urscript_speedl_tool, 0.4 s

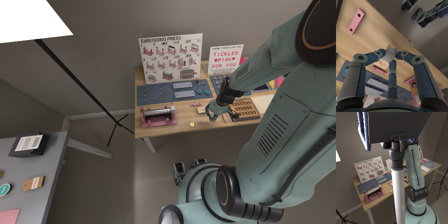R 252 609 304, 0 100 0, -95 0 -31, 20, tips 0 -24 148, 12 9 147, -12 9 147. Base. Camera 694, 0 88 48, 100 0 0

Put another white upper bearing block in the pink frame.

speedl(in_tool([-0.038, 0.104, -0.139, -0.04, -0.03, 0.94]), a=5)
rq_move(245)
set_thumb([0.000, 0.000, 0.000])
set_index([0.000, 0.000, 0.000])
set_middle([0.000, 0.000, 0.000])
set_base([0.000, 0.000, 0.000])
